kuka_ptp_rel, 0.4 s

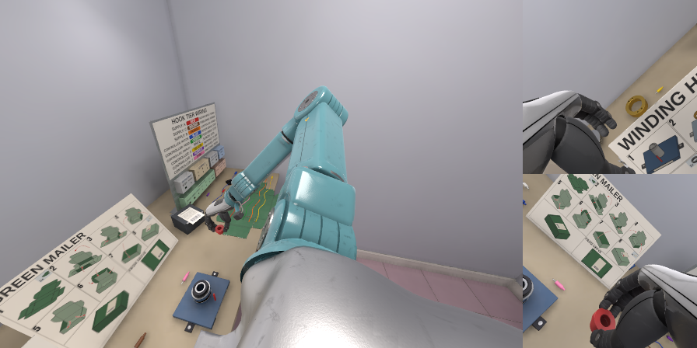R joints 21 114 -64 121 31 -9 68, 309 -492 212, 0 0 -100, 100 3 0, 25, tips 15 26 124, 24 66 125, 6 67 125. L joints 41 79 -24 129 66 -79 43, 417 353 362, 0 0 -100, -100 0 0, 56, tips 16 -11 125, 24 -82 125, 6 -82 125. Torso joints 417. Base. Head -77 30. Camera 57 -88 699, 20 -84 -50, -97 -23 0

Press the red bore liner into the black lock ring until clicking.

R: PTP_REL {A1 4.87, A2 -11.23, A3 -2.61, A4 5.30, A5 -7.71, A6 -13.26, A7 0.93}
R: GRIP(10.3)
L: GRIP(55.8)
